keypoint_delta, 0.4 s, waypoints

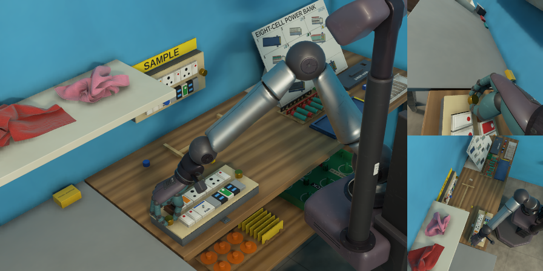R -155 1097 1165, 1 100 0, -98 1 -18, 14, tips 10 32 124, 25 60 125, 5 63 125, -10 40 59, -21 40 54. Base. Camera 1148, -3 57 82, 100 5 0

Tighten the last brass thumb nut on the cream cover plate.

R500498500482500486513499516t513533486i496484493m500484492r500501497l500501498 B500500500
